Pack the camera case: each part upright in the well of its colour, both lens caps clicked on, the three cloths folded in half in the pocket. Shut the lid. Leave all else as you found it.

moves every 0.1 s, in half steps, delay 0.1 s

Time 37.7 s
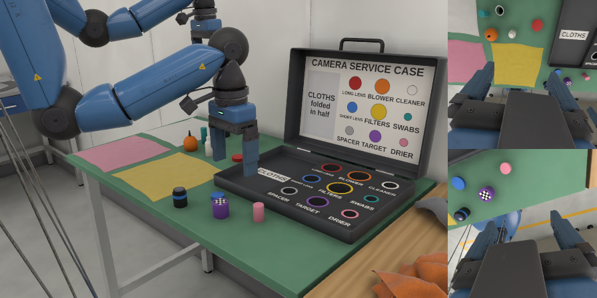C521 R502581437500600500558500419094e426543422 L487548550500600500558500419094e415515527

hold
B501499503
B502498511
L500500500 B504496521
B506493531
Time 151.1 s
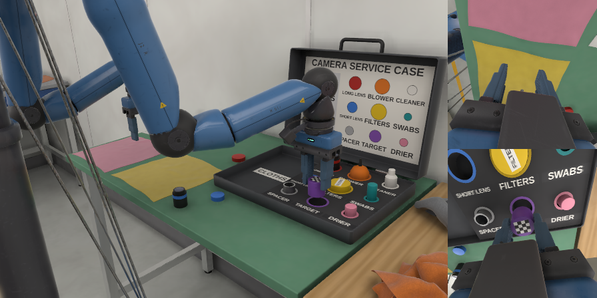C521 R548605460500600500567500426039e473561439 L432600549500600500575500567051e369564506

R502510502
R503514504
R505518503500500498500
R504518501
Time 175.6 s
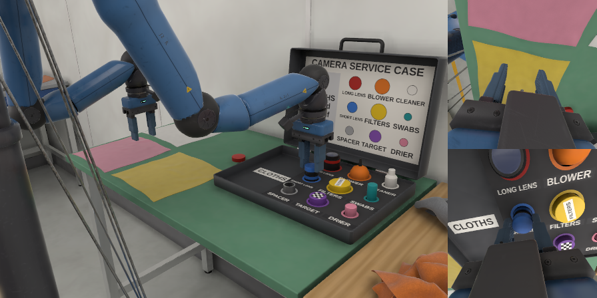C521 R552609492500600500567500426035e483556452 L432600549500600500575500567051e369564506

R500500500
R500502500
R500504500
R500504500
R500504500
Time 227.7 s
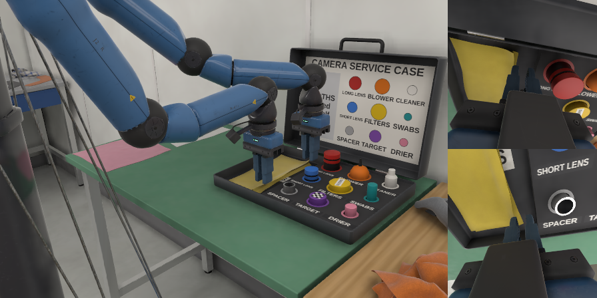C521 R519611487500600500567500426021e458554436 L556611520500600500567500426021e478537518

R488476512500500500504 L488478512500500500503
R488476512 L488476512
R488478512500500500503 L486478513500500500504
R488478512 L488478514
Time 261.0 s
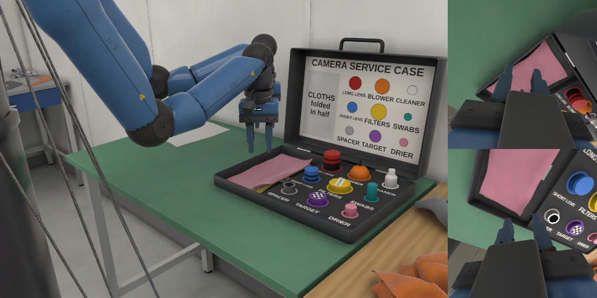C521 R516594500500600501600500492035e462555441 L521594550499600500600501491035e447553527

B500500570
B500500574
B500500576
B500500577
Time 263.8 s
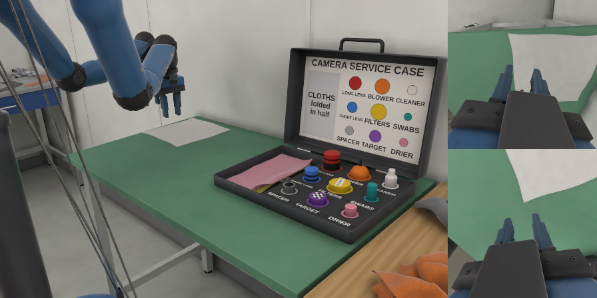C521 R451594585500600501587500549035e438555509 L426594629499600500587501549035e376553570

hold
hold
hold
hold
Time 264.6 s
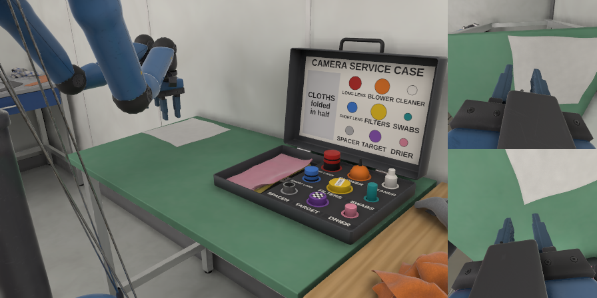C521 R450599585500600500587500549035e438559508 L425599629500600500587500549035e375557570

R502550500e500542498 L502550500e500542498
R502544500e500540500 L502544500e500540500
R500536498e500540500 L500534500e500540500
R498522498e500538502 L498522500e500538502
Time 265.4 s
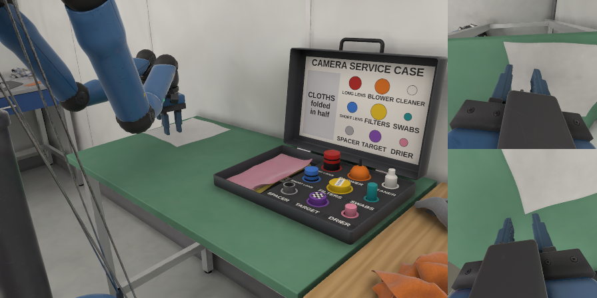C521 R450610586500600500587500549035e438571509 L426610629500600500587500549035e376569570

hold
R512500510500498500500 L509500506500498500500
R526500522498496500500 L519500517500496500500
R543500535498492500500 L529500527500492500500
R553500543500490500500 L537500534500490500500
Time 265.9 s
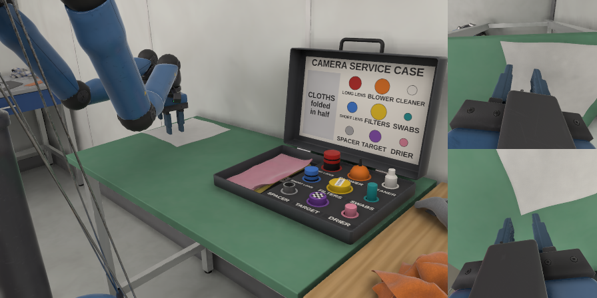C521 R454610589500600500586501551035e440568514 L428610632500600500586501551035e379566573

R557498546502490500500 L542500537500488500500
R556498549502488500500 L542498537502488500500
R556498549500488498500 L539498535502490500500
R555498545500490498500 L539498533500490498500
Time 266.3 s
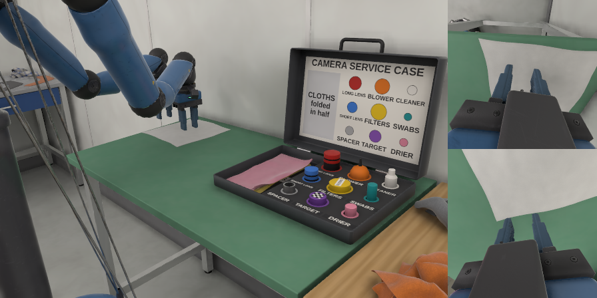C521 R468610601500600499581501559035e447559524 L438610641499600500581501559035e386558581

R543498537502492500500 L532498529500490498500
R531498527502494500500 L522498520502494500500
R517498513 L512498510502498500500
hold
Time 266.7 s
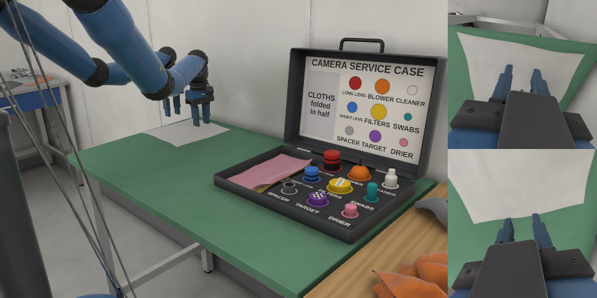C521 R475610607500600500578501563035e451553531 L444610646500600500578501563035e391552586

hold
hold
R498500500
hold
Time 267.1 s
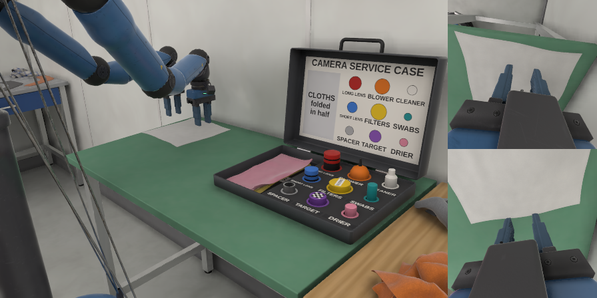C521 R475610607500600500578500563035e451553531 L444610645500600500578500563035e391552586

hold
R498500502
hold
hold
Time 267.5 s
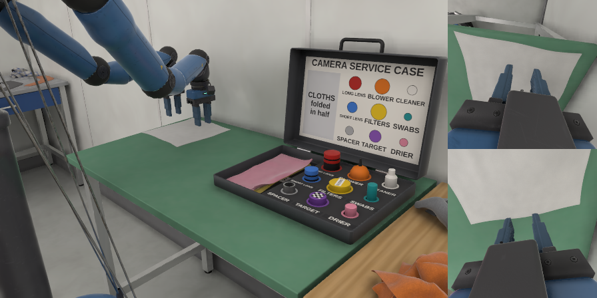C521 R475610607500600500578500563035e451553531 L444610646500600500578500563035e391552586

hold
R498510498500498500500 L498512500
R496524499 L494524501
R492538500 L492536501500498500500
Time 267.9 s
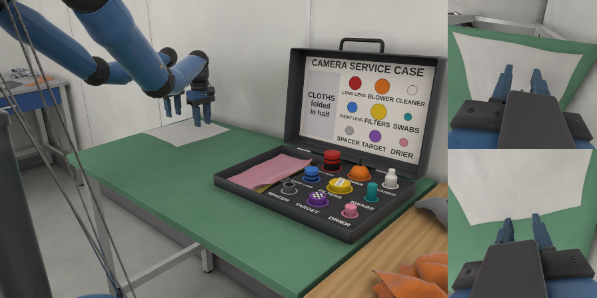C521 R475613607500600500577500563035e451553531 L443613646500600500578500563035e391552586

R490544502 L490546502
R492540501 L490540502
R496528501 L494528501
R498512500 L498514500
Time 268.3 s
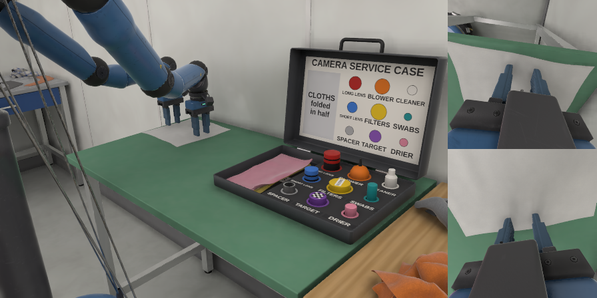C521 R473621607500600500577500564035e450552532 L442621646500600500577500564035e390552586

hold
hold
R500500498
hold
R500502500 L500502498
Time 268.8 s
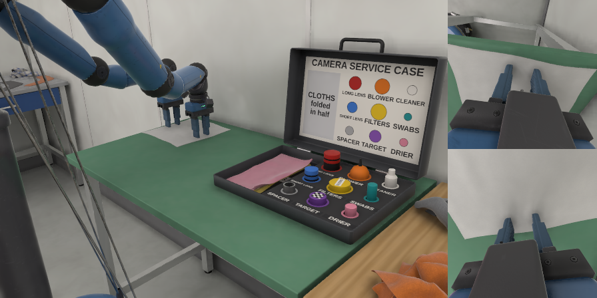C521 R473622607500600500577500564035e450552531 L441622646500600500577500564035e390552586

R500506500 L500506498
R500508500 L500508500
R500506500 L500508500
R500508500500500500497
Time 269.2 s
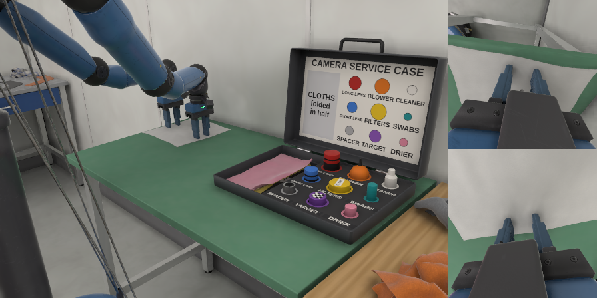C521 R473623607500600500577500564035e450552532 L441623646500600500577500564035e390552586

R500510500
hold
R500510500500500500494 L500508500498500500493
hold
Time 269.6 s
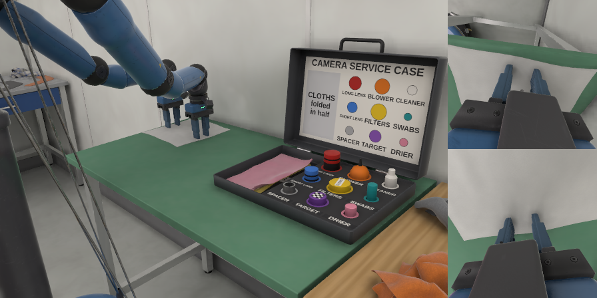C521 R473623607500600500577500564029e450552532 L441623646500600500577500564035e390552586

L500510500500500500493
R502508500
R502508500500500500493 L498508500498500500493
hold
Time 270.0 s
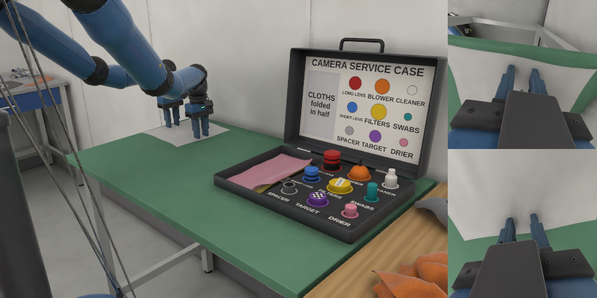C521 R473623607500600500577500564023e450552532 L441623646500600500577500564023e390552586

R500510500500500500495 L500510500500500500495
hold
R502510500500500500493 L500510500498500500493
hold
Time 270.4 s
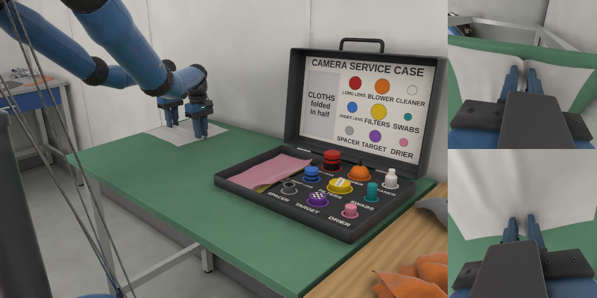C521 R473623607500600500577500564014e450552532 L441623646500600500577500564014e390552586

R502508502500500500493 L500510502500500500493
R502508502500500500493 L500510502500500500493
hold
R502510500
L498508500
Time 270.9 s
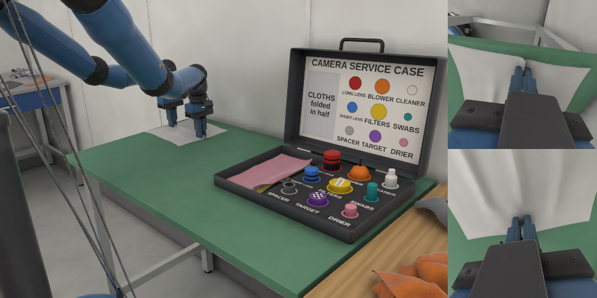C521 R473623607500600500577500564008e450552532 L442623646500600500577500563004e390552586

hold
R502508500
L500510500498500500495
hold
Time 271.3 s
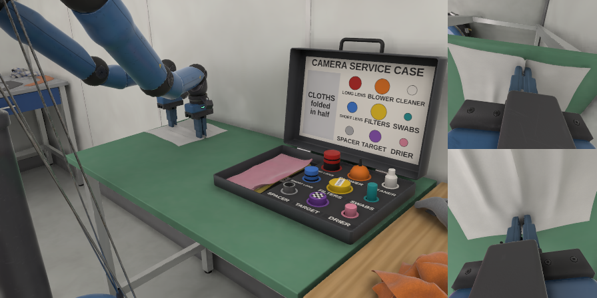C521 R473623607500600500577500564008e450552532 L441623646500600500577500563004e390552586

hold
R502510500
hold
hold
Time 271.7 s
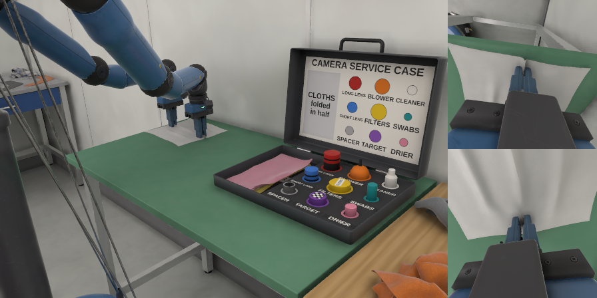C521 R473623607500600500577500564008e450552532 L441623646500600500577500563002e390552586

hold
L500508500
R502508500
hold
L500510500
R502510500 L500510500500500500500
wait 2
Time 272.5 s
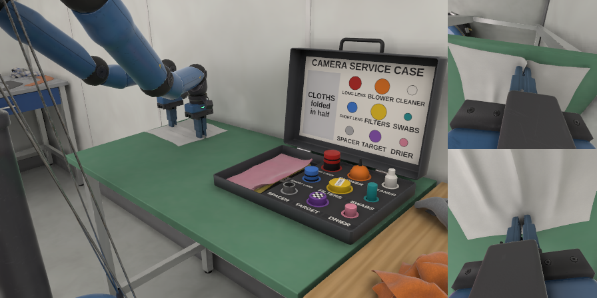C521 R473623607500600500577500564008e450552532 L441623646500600500577500564002e390552586

hold
R502508500
L500508500
hold
R502510500
L500510500
hold
R502508500
hold
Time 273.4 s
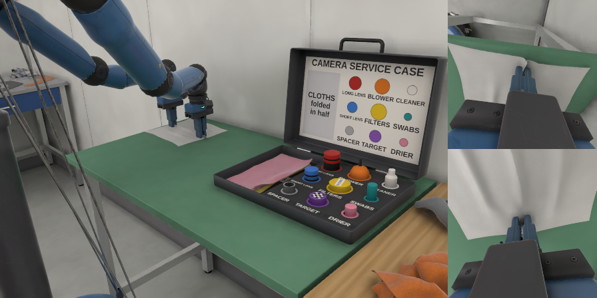C521 R473623607500600500577500564008e450552532 L441623646500600500577500564002e390552586

R502510500
L500508500
hold
hold
R502508500 L500510500
hold
hold
R502510500
hold
L500508500
hold
L500510500
R502508500
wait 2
R502510500
hold
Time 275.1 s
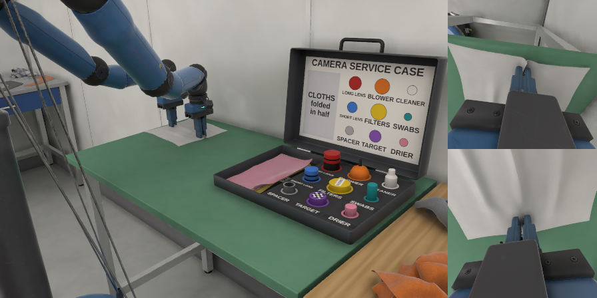C521 R473623607500600500577500564008e450552532 L441623646500600500577500563002e390552586

L500508500
hold
R502508500 L500510500
hold
hold
R502510500
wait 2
R502508500 L500508500
L500506500
hold
R502506500
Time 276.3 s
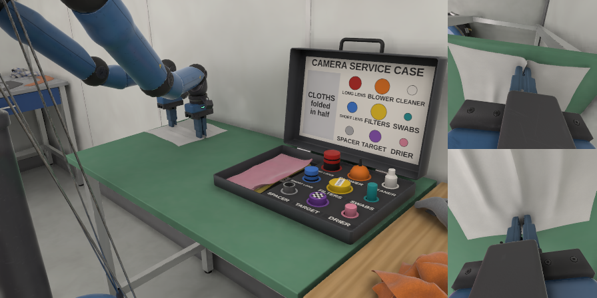C521 R473623607500600500577500564008e450552532 L441623646500600500577500564002e390552586

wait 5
R502504500 L500504500
R502502500 L500502500
hold
R502502500
hold
hold
R502500500 L498500502
